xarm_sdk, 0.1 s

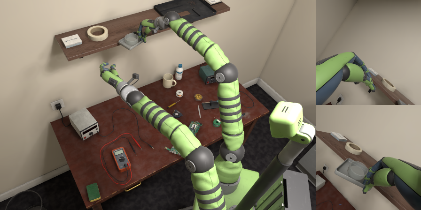R 640 -660 1448, 24 -9 -97, 86 -45 25, 0, tips 14 33 146, 24 47 144, 6 48 144. L 718 -363 1488, 38 -89 -25, -90 -29 -34, 7, tips 16 -24 147, 16 -59 144, 5 -34 83. Camera 308 523 2363, 12 -63 -77, -97 -25 5
right.set_servo_cartesian([640.1, -659.8, 1447.6, 165.3, -1.7, 62.8])
right.set_gripper_position(0)
right.move_thumb(14.5, 33.0, 146.2)
right.move_index(23.6, 46.9, 143.8)
right.move_middle(5.7, 47.8, 143.7)
left.set_servo_cartesian([718.5, -363.4, 1488.1, -126.0, -65.2, -123.4])
left.set_gripper_position(48)
left.move_thumb(15.6, -24.4, 146.5)
left.move_index(16.4, -58.6, 143.8)
left.move_middle(4.6, -33.7, 82.9)

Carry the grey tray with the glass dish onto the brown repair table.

right.set_servo_cartesian([665.2, -623.2, 1445.1, 164.2, -1.8, 71.3])
right.move_thumb(16.6, 51.6, 144.3)
right.move_index(20.3, 34.8, 137.9)
right.move_middle(5.4, 41.0, 140.3)
left.set_servo_cartesian([717.8, -368.4, 1484.8, -125.9, -65.2, -123.5])
left.set_gripper_position(50)
left.move_thumb(15.1, -23.5, 146.4)
left.move_index(16.2, -58.5, 143.7)
left.move_middle(5.2, -33.7, 83.2)
